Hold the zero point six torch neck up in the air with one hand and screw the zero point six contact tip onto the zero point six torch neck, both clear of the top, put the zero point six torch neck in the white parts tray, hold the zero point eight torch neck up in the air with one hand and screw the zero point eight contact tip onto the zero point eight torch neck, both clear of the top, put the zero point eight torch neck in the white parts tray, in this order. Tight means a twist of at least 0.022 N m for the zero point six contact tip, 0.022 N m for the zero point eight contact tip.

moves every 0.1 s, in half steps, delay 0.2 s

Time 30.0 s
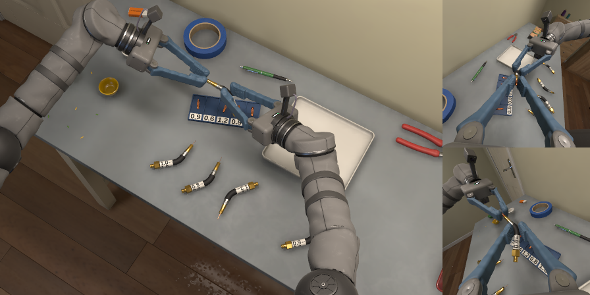C566 R494762402434527570575524562012e532710280 L482757406584546472472493404004e381735355

L500500500622566458500e499496502
L500502500617562461500e496494502
L500500500583544474500
hold
hold
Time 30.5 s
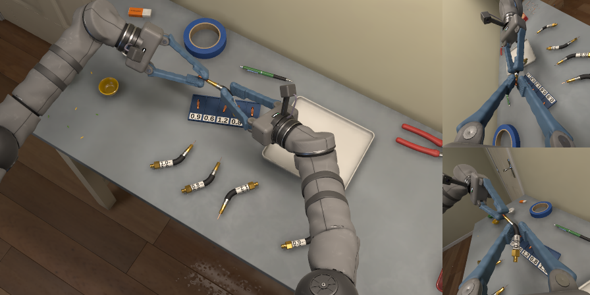C566 R494762402434527570575524562012e532710280 L482757406585545472447574459004e380734356

L500500500503502500500
hold
hold
L500500500500500500510
L500500500500500500507
hold
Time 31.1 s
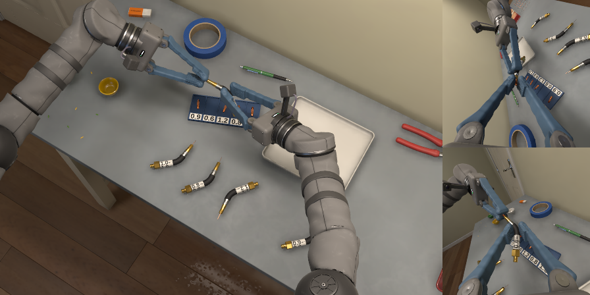C566 R494762402434527570575524562012e532710280 L482757406584546472447580472004e380733356

hold
L500500500497498500500
L500500500481490506500
L500500500462478512500
L500500500429462523500
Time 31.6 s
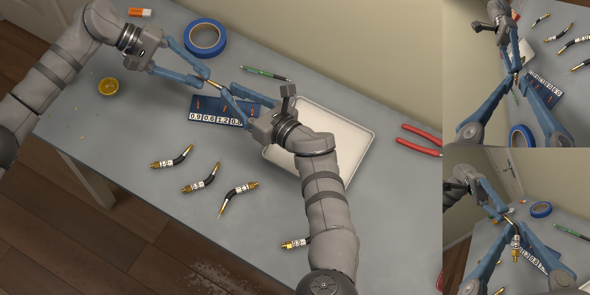C566 R494762402434527570575524562012e532710280 L482757406584546472447579470013e380733356

L500500500405450532500
L500500500389440538500
L501500498383438539500e509510494
L501500498382436540500e510512493
L500500500380436539500e510512493
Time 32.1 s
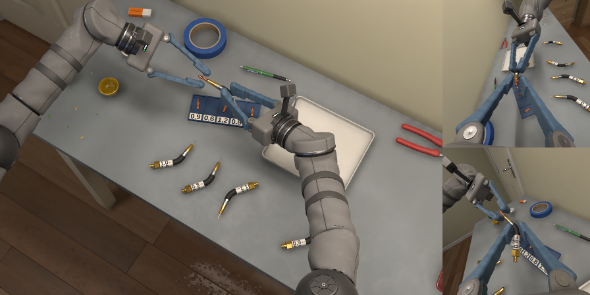C566 R494762402434527570575524562012e532710280 L482757406584546472454534418013e380733356

L499500502382436540500e509508494
L500500500382436540500
L502500501382436540500
L501500498380436539500
L500500500380434539500
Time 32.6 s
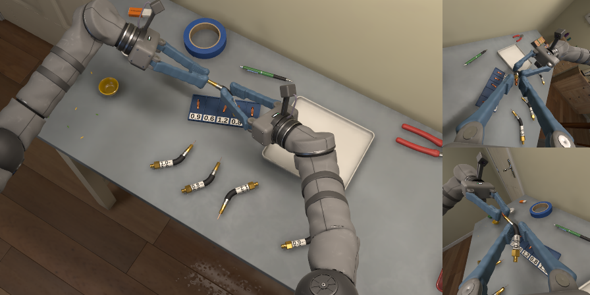C566 R494762402434527570575524562012e532710280 L482757406584546472502445417013e382735354

L500500500382436540500
L500500500382436540500e513510492
L500500500380436539500e516510492
L500502500379436541500e516510492
L500500500380436539500e515506493
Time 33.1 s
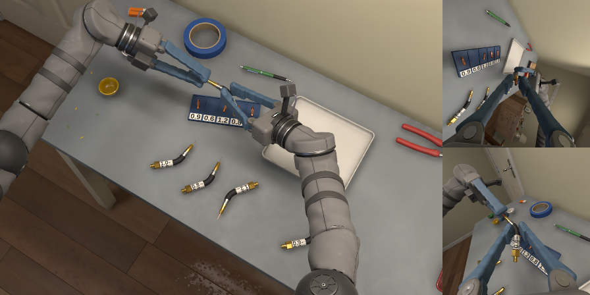C566 R494762402434527570575524562012e532710280 L482756406585545472548412501013e384737353

L500500500382436540500e515506493
L501500498382436540500e515508493
L500500500382436540500e516506495
L500500500380436539500e516504495
L500500500380436539500e517504493
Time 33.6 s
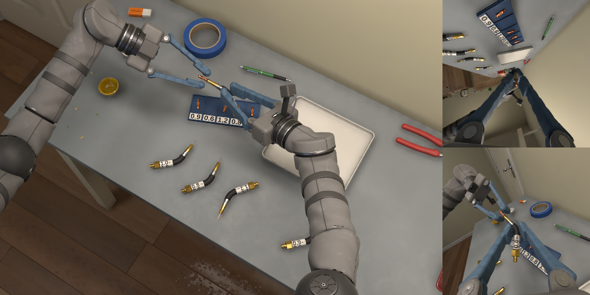C566 R494762402434527570575524562012e532710280 L482757406585546473544469584013e387739352

L500500500380436539500e519504494
L500500500380436539500e520504492
L501500498380438539500e520504492
L501500498382438540500e520504492
L500500500387440539500e520504492
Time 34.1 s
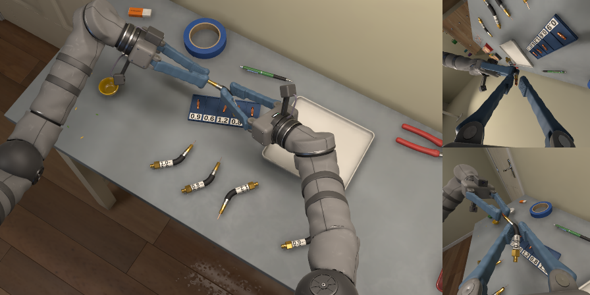C566 R494762402434527570575524562012e532710280 L482757406585545472495558581013e391740350

L500500500421458527500
L500500500458478514500
hold
hold
L500500500
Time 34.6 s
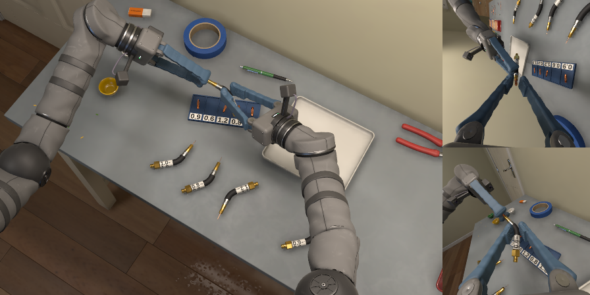C566 R494762402434527570575524562012e532710280 L482757406584546472461588526013e394741349

L500500500500500500487
hold
L500500500503502500500
L500500500519510494500
L500500500539522487500
L500500500569538476500
L500502500595552468500
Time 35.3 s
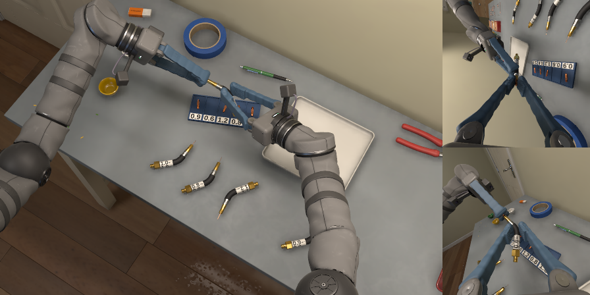C566 R494762402434527570575524562012e532710280 L482757406584546472464587532005e394741349

L500500500611560462500
L500500500615562460500
L500500500618562460500e486496505
L500500500618562460500e488498503
L500500500618562460500e488496503
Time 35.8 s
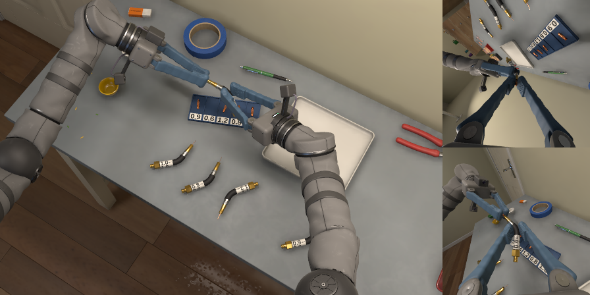C566 R494762402434527570575524562012e532710280 L482757406584545471507544590005e391739351

L500500500618564460500e485494507
L500500500618564460500
L500500500619564458500
L500500500619564458500
L500500500619562458500
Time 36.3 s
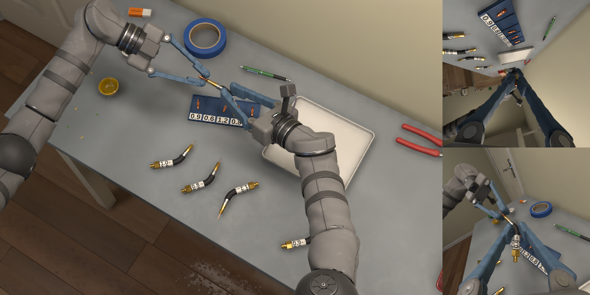C566 R494762402434527570575524562012e532710280 L482757406584546471550454573005e388738352

L500500500618562460500e490496503
L500500500618562460500
L500500500618564460500
L500502500618564460500
L500500500618564460500
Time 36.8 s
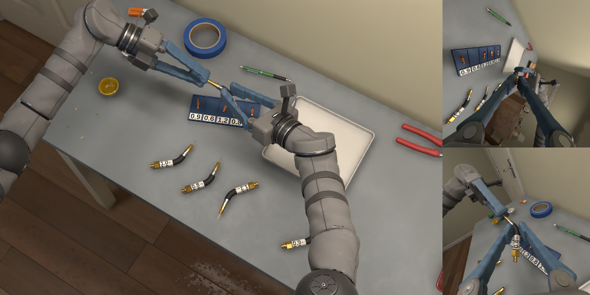C566 R494762402434527570575524562012e532710280 L482757406584546472542411483005e385737353

L500500500619564458500
L500500500619564458500e493498503
L500500500619564458500e496498502
L500500500618562460500e496498502
L500500500618564460500e495496504
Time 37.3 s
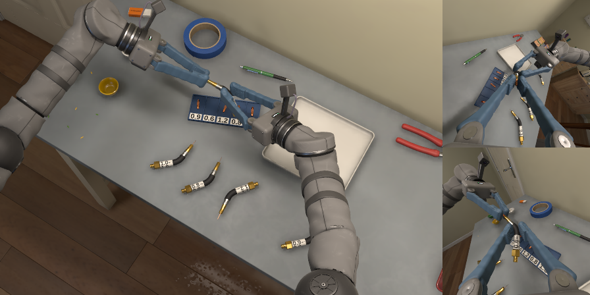C566 R494762402434527570575524562012e532710280 L482757406584546471491459409005e382734355

L500500500618564460500
L500500500618564460500
L500500500618564460500
L500500500611560462500
L500500500579542473500
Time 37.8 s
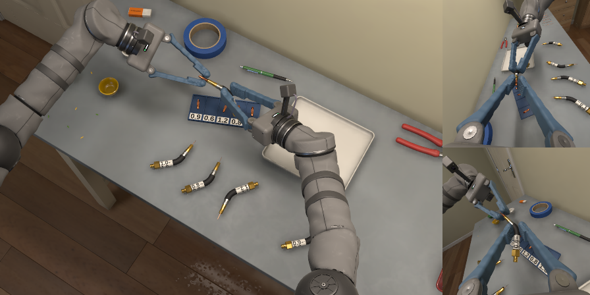C566 R494762402434527570575524562012e532710280 L482757406584546472450548428005e381734355

L500500500541522485500
hold
hold
hold
L500500500500500500510
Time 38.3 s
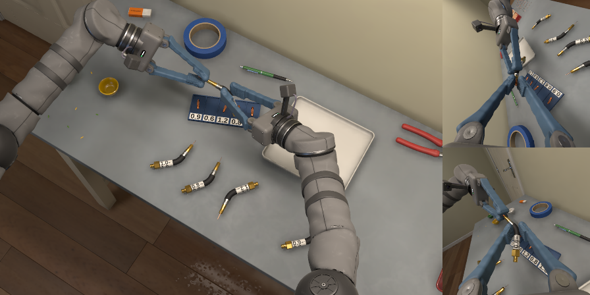C566 R494762402434527570575524561012e532710280 L482757406584545472447579470005e380733356

L500500500500500500507
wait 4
L500500500497498500500
L500500500483490507500
L500500500462480515500
L500500500431464524500e508506496
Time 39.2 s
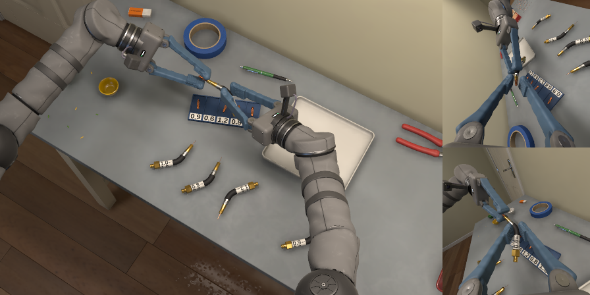C566 R494762402434527570575524562012e532710280 L482757406585545472447579469013e380733356

L500500500405450532500
L501500498389440538500
L500500500383436539500
L500500500382436540500
L500500500382436540500e509508494
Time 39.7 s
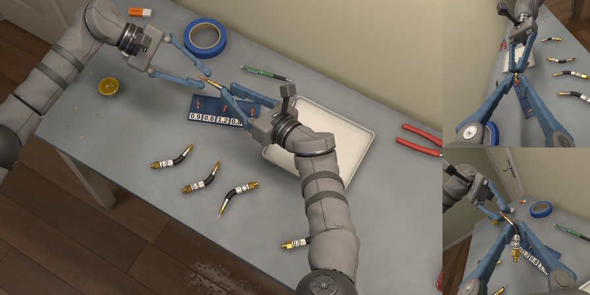C566 R494762402434527570575524562012e532710280 L483757406584546471452541423013e381733356

L500500500382436540500e512508494
L500500500382436540500e510510493
L500500500382436540500e509508494
L500500500382436540500
L500500500382436540500
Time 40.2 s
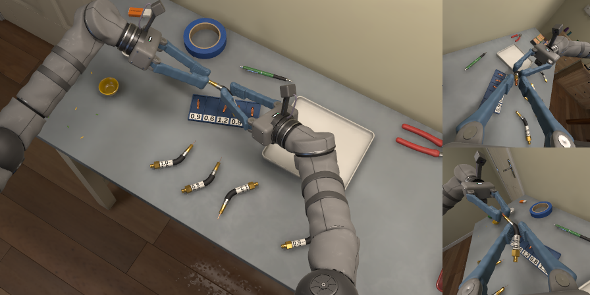C566 R494762402434527570575524562012e532710280 L482757406584545472497451413013e383735354

L500500500381436542500
L500500500381436542500
L500500500382436540500e515508493
L500500500382436540500
L501500498382436540500
